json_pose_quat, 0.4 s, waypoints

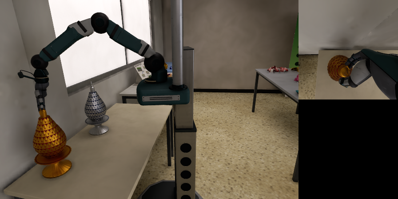R 635 210 366, -26 51 -82, 53 -63 -57, 44, tips 15 17 124, 23 76 125, 6 76 125. Base. Camera -9 1052 677, 10 -94 -31, -99 -8 -6
{"arm": {"position": [0.635, 0.210, 0.366], "rotation": [0.300, -0.901, -0.311, 0.042], "gripper": 0.044, "thumb": [0.015, 0.017, 0.124], "index": [0.023, 0.076, 0.125], "middle": [0.006, 0.076, 0.125]}, "base": [0.000, 0.000, 0.000]}

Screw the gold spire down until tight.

{"arm": {"position": [0.635, 0.213, 0.362], "rotation": [0.182, -0.729, -0.655, 0.077], "index": [0.023, 0.075, 0.125], "middle": [0.006, 0.077, 0.125]}}
